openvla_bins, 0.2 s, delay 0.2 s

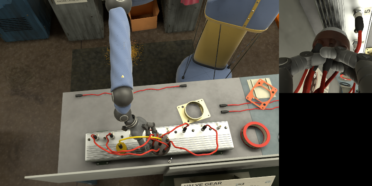R 61 244 1148, 51 60 62, 25 -79 56, 0, tips 0 -10 158, 15 -1 157, -15 19 162. Base. Camera 1350, -3 -41 -91

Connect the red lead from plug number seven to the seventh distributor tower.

128 130 132 128 128 128 0 128 128 128 128 128 128 128 128 128 128 128 128
